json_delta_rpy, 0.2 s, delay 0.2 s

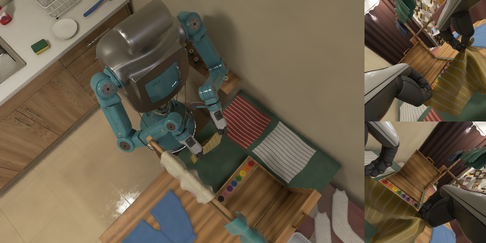R 485 -102 1022, 20 0 -98, 98 -2 20, 0, tips 11 47 121, 21 50 124, 5 56 125. L 475 54 1022, 20 -3 -98, -96 19 -20, 0, tips 16 -43 122, 22 -56 124, 4 -54 124. Base. Camera 697 -296 2226, -30 19 -94, 66 75 -6

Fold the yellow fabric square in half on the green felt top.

{"base": {"forward": -19.6, "left": -3.4, "turn_left": 0.0}}
